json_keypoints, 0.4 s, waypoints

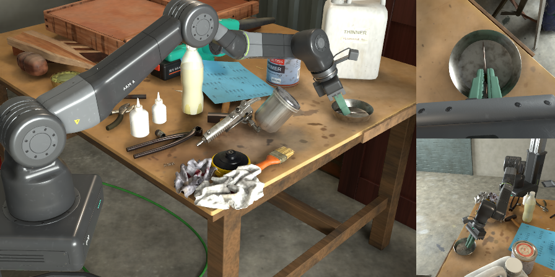R 805 412 21, 51 1 -86, 2 -100 0, 5. Camera 446 -974 718, -2 87 -50, 100 2 0
{"arm": {"points": [743.5, 410.8, 123.8, 804.6, 424.6, 20.7, 805.1, 399.2, 20.7]}}

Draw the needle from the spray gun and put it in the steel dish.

{"arm": {"points": [742.7, 411.8, 123.2, 804.3, 434.5, 20.3, 805.0, 390.1, 20.6]}}
